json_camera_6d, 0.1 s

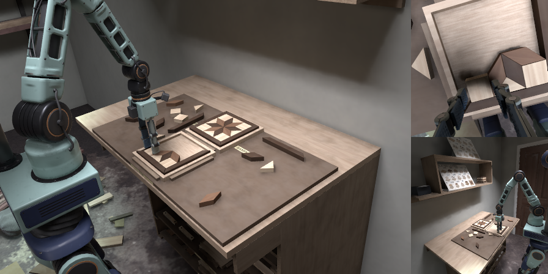R -195 28 1328, 10 87 49, 60 34 -73, 49. Base. Camera 736, -10 -86 -50
{"arm": {"position": [-0.195, 0.028, 1.328], "rotation": [0.796, -0.364, 0.484, 0.597, 0.341, -0.726], "gripper": 0.049}, "base": [0.000, 0.000, 0.000]}

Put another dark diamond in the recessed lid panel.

{"arm": {"position": [-0.200, 0.016, 1.331], "rotation": [0.801, -0.361, 0.477, 0.590, 0.344, -0.730], "gripper": 0.049}, "base": [0.000, 0.000, 0.000]}
